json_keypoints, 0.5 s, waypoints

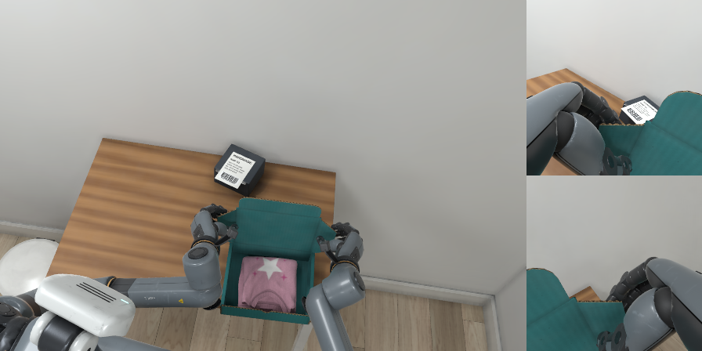R 577 -330 196, 51 57 -64, 74 -67 1, 31, tips 17 23 123, 26 70 124, 6 71 125, -15 71 121. L 542 -74 196, 64 -43 -64, -55 -83 0, 31, tips 17 -23 124, 26 -70 125, 6 -71 125, -15 -70 121. Base. Camera -112 -246 1323, 58 9 -81, 25 -97 8
{"right": {"points": [515.1, -398.0, 273.0, 557.8, -313.0, 195.5, 595.9, -347.3, 195.8], "thumb": [16.6, 22.9, 123.5], "index": [25.7, 70.4, 124.3], "middle": [5.6, 70.7, 124.5], "ring": [-14.7, 70.8, 120.7]}, "left": {"points": [466.2, -22.7, 272.9, 528.2, -95.2, 195.7, 556.7, -52.4, 195.5], "thumb": [16.7, -22.8, 123.6], "index": [25.6, -70.4, 125.0], "middle": [5.6, -71.0, 124.6], "ring": [-14.7, -70.5, 120.6]}, "base": [0.0, 0.0, 0.000]}

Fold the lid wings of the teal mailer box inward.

{"right": {"points": [513.8, -397.0, 272.7, 555.5, -311.5, 195.3, 593.3, -344.4, 195.6], "thumb": [16.6, 24.5, 123.4], "index": [25.6, 69.5, 124.3], "middle": [5.6, 69.3, 124.6], "ring": [-14.3, 70.4, 120.7]}, "left": {"points": [460.2, -17.5, 272.7, 521.6, -90.3, 195.6, 550.0, -48.9, 195.4], "thumb": [16.7, -24.4, 123.6], "index": [25.5, -68.5, 125.0], "middle": [5.6, -70.3, 124.6], "ring": [-14.4, -70.2, 120.5]}, "base": [0.1, 0.0, 0.000]}
